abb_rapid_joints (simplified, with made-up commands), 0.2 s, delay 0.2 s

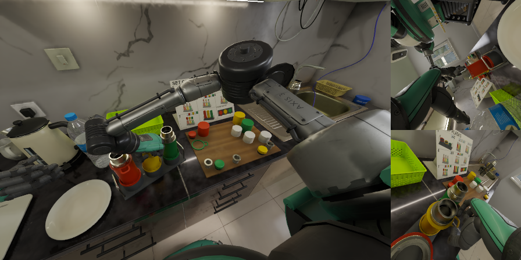R joints 104 7 -111 98 80 -101 155, 426 -6 159, 6 3 -100, 42 -91 0, 16, tips 17 26 106, 18 68 107, 6 45 63, -10 43 56, -22 42 51. L joints 26 82 -39 95 -14 71 -4, 440 273 230, 69 -70 -20, 71 71 -1, 96, tips 15 12 123, 22 -105 124, 4 -106 125, -13 -107 121, -28 -105 102. Torso joints 348. Base. Head -23 40. Camera 94 -33 553, 68 -30 -67, -39 -92 1
T_ROB_R: MoveAbsJ [103.8,7.3,-110.6,97.9,79.7,-101.5,154.9], v10, fine, tool0;
T_ROB_R: g_MoveTo 15.7;
T_ROB_R: Set_thumb [17.4,25.7,106.3];
T_ROB_R: Set_index [17.6,68.1,107.2];
T_ROB_R: Set_middle [6.3,44.7,62.7];
T_ROB_R: Set_ring [-10.1,43.1,55.9];
T_ROB_R: Set_little [-21.9,41.8,51.2];
T_ROB_L: MoveAbsJ [25.8,82.2,-38.9,95.2,-13.6,70.9,-4.4], v10, fine, tool0;
T_ROB_L: g_MoveTo 96.0;
T_ROB_L: Set_thumb [15.1,12.0,122.7];
T_ROB_L: Set_index [21.6,-105.3,123.9];
T_ROB_L: Set_middle [4.0,-106.5,125.2];
T_ROB_L: Set_ring [-12.9,-107.2,121.5];
T_ROB_L: Set_little [-28.3,-104.5,102.1];
Set_torso [348.1];
Set_base [0.0,0.0,0.0];
Set_head [-22.7,40.0];

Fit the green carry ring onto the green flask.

T_ROB_R: MoveAbsJ [103.7,5.5,-109.7,98.2,80.8,-102.5,156.8], v50, fine, tool0;
T_ROB_R: g_MoveTo 36.5;
T_ROB_R: Set_thumb [14.3,9.6,115.9];
T_ROB_R: Set_index [14.9,85.5,117.8];
T_ROB_R: Set_middle [6.3,44.5,69.5];
T_ROB_R: Set_ring [-10.1,41.0,61.1];
T_ROB_R: Set_little [-21.4,40.8,55.2];
T_ROB_L: MoveAbsJ [25.9,82.3,-38.8,95.3,-13.6,70.8,-4.4], v10, fine, tool0;
T_ROB_L: Set_thumb [15.2,12.7,122.7];
T_ROB_L: Set_index [21.2,-105.6,124.0];
T_ROB_L: Set_middle [3.8,-106.4,125.3];
T_ROB_L: Set_little [-28.6,-104.7,102.4];
Set_base [0.0,0.1,0.0];
